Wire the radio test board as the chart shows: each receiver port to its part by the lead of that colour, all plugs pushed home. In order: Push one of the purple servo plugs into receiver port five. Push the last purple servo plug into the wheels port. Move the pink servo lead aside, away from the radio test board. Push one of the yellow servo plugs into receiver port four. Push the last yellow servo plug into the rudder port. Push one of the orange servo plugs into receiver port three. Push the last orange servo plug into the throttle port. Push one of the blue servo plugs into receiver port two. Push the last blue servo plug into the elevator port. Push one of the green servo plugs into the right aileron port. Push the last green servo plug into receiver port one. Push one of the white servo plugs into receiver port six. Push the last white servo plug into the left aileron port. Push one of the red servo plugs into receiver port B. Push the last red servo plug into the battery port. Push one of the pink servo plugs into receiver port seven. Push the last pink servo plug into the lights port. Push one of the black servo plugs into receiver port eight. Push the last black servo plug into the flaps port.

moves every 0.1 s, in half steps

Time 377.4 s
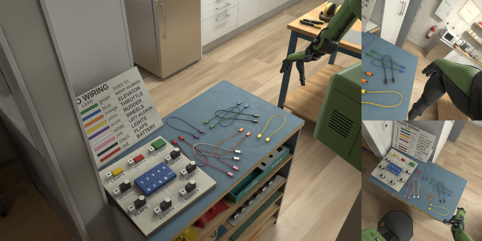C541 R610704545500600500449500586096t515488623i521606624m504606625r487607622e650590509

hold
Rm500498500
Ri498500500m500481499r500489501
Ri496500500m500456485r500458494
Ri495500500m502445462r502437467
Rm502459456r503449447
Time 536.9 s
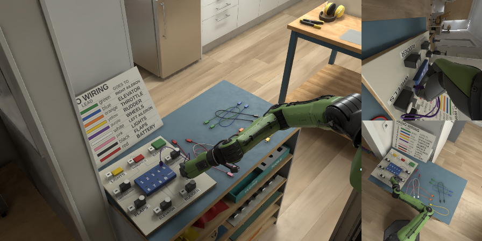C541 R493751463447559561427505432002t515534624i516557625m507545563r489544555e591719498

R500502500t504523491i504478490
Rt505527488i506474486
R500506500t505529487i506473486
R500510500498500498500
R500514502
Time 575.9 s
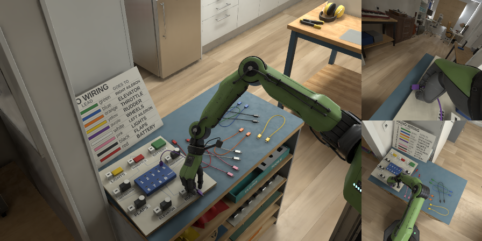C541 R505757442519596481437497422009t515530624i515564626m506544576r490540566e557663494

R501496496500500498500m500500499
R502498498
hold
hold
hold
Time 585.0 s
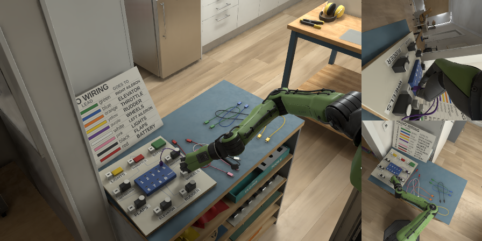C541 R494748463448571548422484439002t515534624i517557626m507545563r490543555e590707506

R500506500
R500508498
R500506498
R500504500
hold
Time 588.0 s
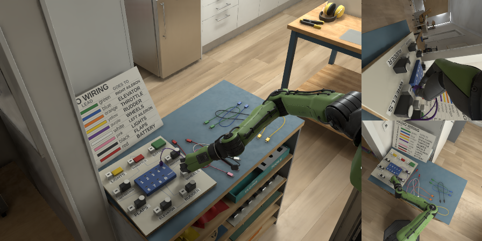C541 R494749462448572546423483438001t518535624i516556626m507545563r490543556e590708506

R501498506494482499500
R502498508491476496500
R499498506490476490500
R499496504491480483500
R498496502494484479500
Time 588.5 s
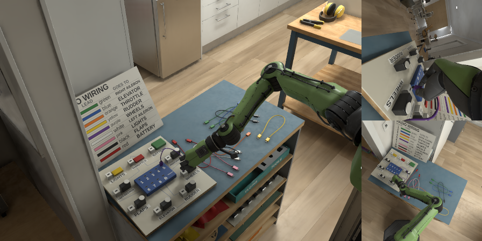C541 R494748464446579530434484426001t517535624i516556626m507545563r490543556e583682513

R498496500502488477500t502530487i506469483
R498496498508496478500
R497496496517504482500
R497500494522510490500
R497502493524514497500
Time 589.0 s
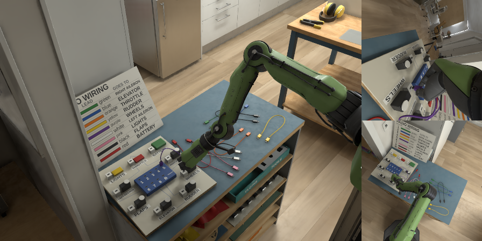C541 R493748464458581540432502426001t516535624i516556626m507545562r490543556e562653501

R497504493523516504500
R497502494515510505500
R500502498
hold
hold
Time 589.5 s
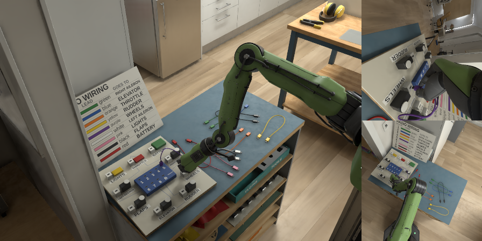C541 R493748463459576550428506431001t516535624i516556626m507545562r490543556e552646489

hold
R500500498t502530486
R500502498502500500500
R500504498506500501500
R499506496508500500500
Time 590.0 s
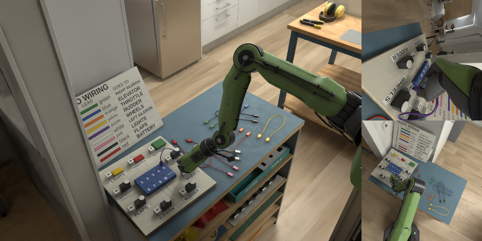C541 R493749463459575552428508431001t513535624i516556626m507545562r490543556e551646488

R501508494
R499508496504500499500
R500508500
hold
Rt508529487
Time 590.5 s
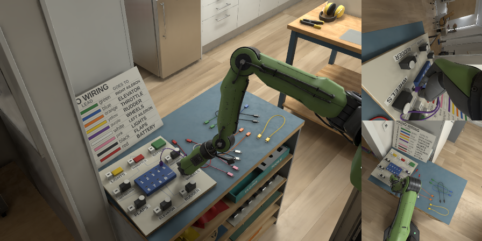C541 R493750463459574553428510431000t510536624i516556626m507545562r490543556e548646483

hold
hold
hold
R500502500t510529487
hold
R502502500
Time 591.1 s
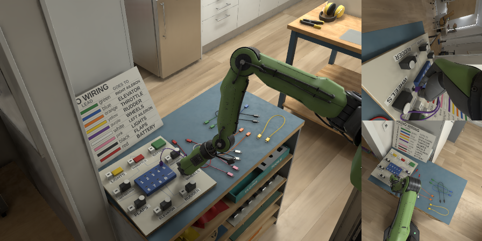C541 R493750463459574553428510431000t511535624i516556626m507545562r490543556e548646483

hold
hold
hold
R500500500t510526490i505474487r500500499
R500496500t510523491i505476489
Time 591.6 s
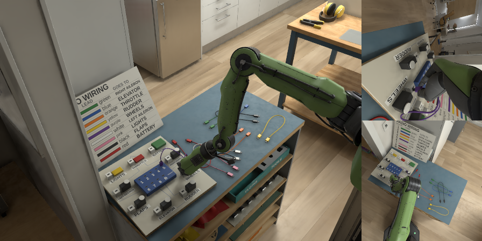C541 R493750463459574554428510431000t512535624i516556626m507545562r490543556e548646483

R500494500t509521492i504478490
R500492500t508520493i504480491
R500494500498500500500t504519493i503481492
Rt502518494
R500498498500500500500i503482493
